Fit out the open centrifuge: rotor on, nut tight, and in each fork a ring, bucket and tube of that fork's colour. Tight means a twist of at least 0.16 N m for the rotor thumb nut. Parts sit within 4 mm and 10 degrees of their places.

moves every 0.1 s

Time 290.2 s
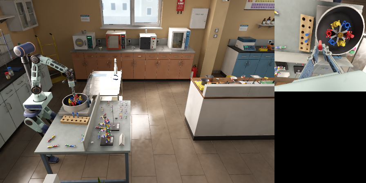C531 R312763679501600499462501592018e234659683

R465496535
R474508527
R485518516
R494518507
R499509502501500500500
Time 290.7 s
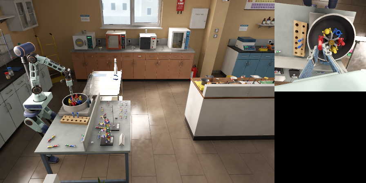C531 R303769689499600500462500592018e226657681

hold
hold
R500500500
R500503501
R500506501
R500510501
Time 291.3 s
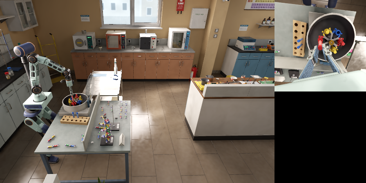C531 R303770689500600500462500592018e227657682

R501514501
R501520501
R500528500
R500532500
R500533500
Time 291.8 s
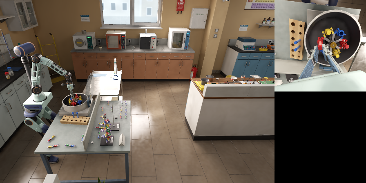C531 R303782689500600500462500592018e234659685

R500529500
R500518499
R499509500
R500503500
hold
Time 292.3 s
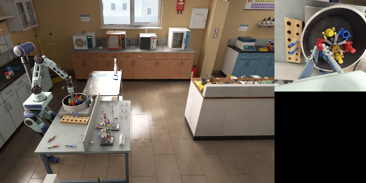C531 R303792689500600500462500592018e239661688

hold
hold
R500500500500500500518
hold
hold
hold
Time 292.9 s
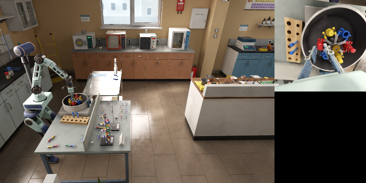C531 R303792689500600500462500592036e239661688

hold
hold
R500493500
R500482500
R500476495
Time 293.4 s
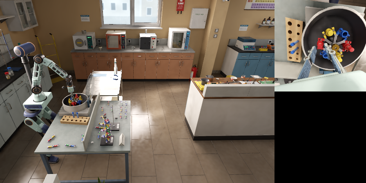C531 R303788689500600500462500592036e237660687

R501479487
R504487475
R508498462
R511510453
R512520449e528508499
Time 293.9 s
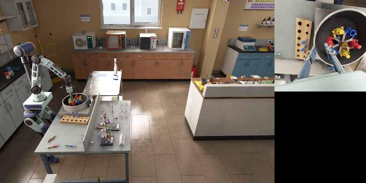C531 R306784674500600501462499592036e237660683

R512526450499500500500
R512531452
R509534462
R506535476
R503532488
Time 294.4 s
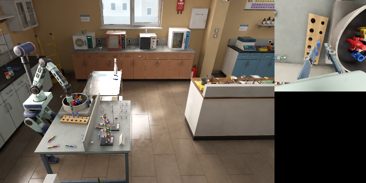C531 R311801652499600501462499592036e256668679

R502526496
R500517500
hold
hold
hold
